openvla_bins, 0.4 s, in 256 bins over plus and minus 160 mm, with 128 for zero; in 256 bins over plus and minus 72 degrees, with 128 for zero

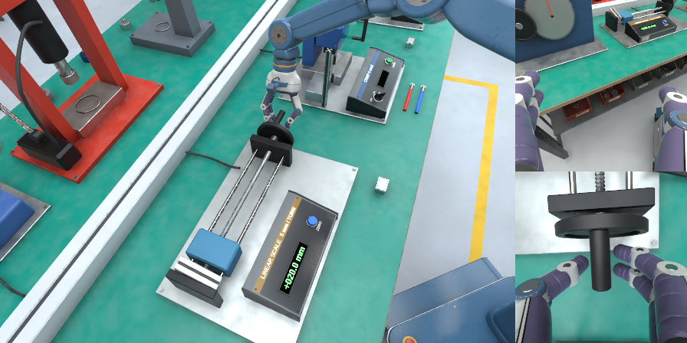R 65 -142 936, -3 83 56, -90 -27 35, 27, tips 0 -23 145, 12 21 147, -12 21 147. L 221 594 228, -54 -31 78, 80 -49 36, 126, tips 0 75 145, 12 -74 147, -12 -74 147. Camera 772, -9 -58 -81

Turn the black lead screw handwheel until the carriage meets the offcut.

128 128 129 128 128 129 16 128 130 127 128 125 127 128 125 127 128 128 128 128 128 128 255 128 128 128 128 128 128 128 128 128
